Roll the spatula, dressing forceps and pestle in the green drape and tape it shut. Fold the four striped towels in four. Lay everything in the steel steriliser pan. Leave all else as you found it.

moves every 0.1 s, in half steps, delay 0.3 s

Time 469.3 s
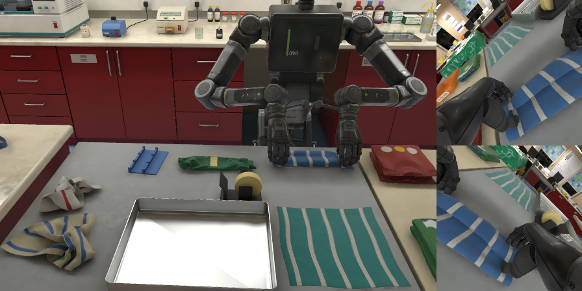C530 R558674528500600497503497400042t514518624i521575626m504575625r488576622l472579609e493643598 L610674525499600497509503600043t515482625i521424625m504424626r488424622l472421609e685636583

R499506502t501497501i500503500m501503500r500502500l500502500 L501504503t500502500i500498500m500498500r500498500l501499500
R500504504 L501504505m500497500
R499504506t502494500i500504500m501505500r500504500l500503500 Lt501505499i500496500m500495499r500496500l500497500
R500506507m500503500 L500502507t501506500m499495500l500497500
R499506509t501491500i500504500m499503500r500504500l500504500 L500502507t500509500i500496500m499494500r500496500l500496500
R501504510t501491500m499502500 L501504510t500508500m500497500l500497500
R498504511t501489500i500504500m499504500r500504500l500504500 L502504508t500509500i500496500m500497500r500496500l500496500
R499506509t500491500m500503500 L501504510t500508500
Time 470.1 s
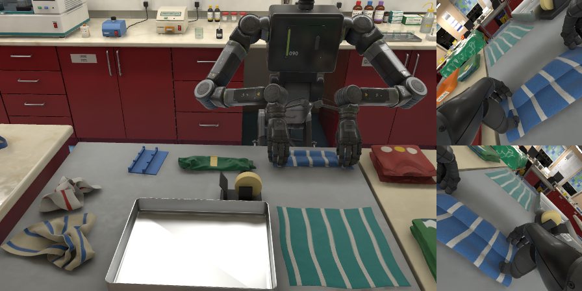C530 R558674529500600497503497400049t515516624i521580626m505580625r488580622l472582609e493643598 L610675526499600497509503600050t515485624i521420625m504419625r487420622l472418609e686636583

R499504509t500491500i500504500m500504500r500504500l500504500 Lt500509500i500496500m500497500r500496500
R499506509r500503500 L499504509l500498500
R499506509t500493499i500504500m500504500r500504500l501501500 L499502509t501507500i500496500m500496500r500496500l500496499
R499504509l501502499 L501502510
R499504509t499494500i500504500m500504500r500504500l500504499 L500504507t501506500i500496500m500496500r500496500l500497499
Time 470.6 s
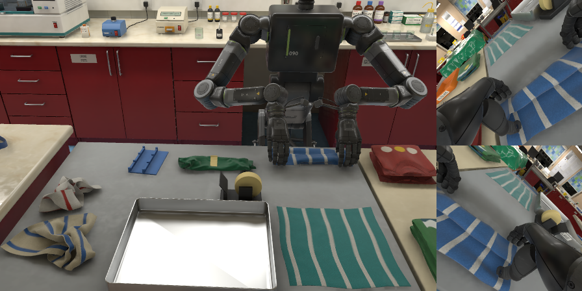C530 R558674530500600497503497400064t516505624i521585626m504585625r488585622l472588609e493644599 L610675527499600497509503600064t515494624i521415625m504415625r487415622l472413609e686636584

R499504509t499496500 L500504507l501499500
R499504509t499496500i500504500m500504500r500504500l500505498 L499504509t500505500i500496500m500496500r500496500l501498499
R499504509r500503500l500503499 L501502510l500497499
R498504508t500496500i500504500m500504500r500504500l500503499 Lt500504500i500496500m500496500r500496500l499495498
R498506508t500497500 L500504507l499495498
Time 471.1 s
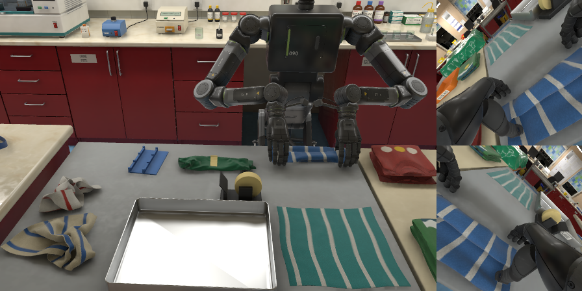C530 R558675532500600498503498400078t515497624i521591626m504590625r487591622l472593608e492644600 L610675529499600498509502600077t515502624i521410625m504410625r487409622l473408608e687636584

R498504508t500496500i500504500m500504500r500504500l500503499 L499504509t500504500i500496500m501496500r500496500l500496498
R499504509t500498500 L501504510
R499506509t499496500i500504500m500505500r500504500l500504498 L501504510t499504500i500496500m500496500r500496500l500495498
R499506509r500503500
R498504508t500497499i500504500m500504500r500504500l500504498 L500504507t499503499i500496500m500496500r500496500l499494497
